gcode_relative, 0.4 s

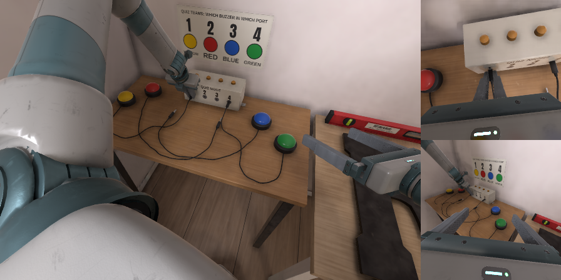R 538 26 281, 49 78 -39, 81 -57 -12, 128. L 649 612 56, 45 17 -88, 35 -94 0, 12. Base. Camera 115 52 640, 49 41 -77, 64 -77 0

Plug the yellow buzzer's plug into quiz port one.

T1 G91 G1 X-0.4 Y-0.2 Z0.2
T2 G91 G1 X-0.6 Y0.0 Z-0.1 A0.0 B0.0 C0.0 S28.2
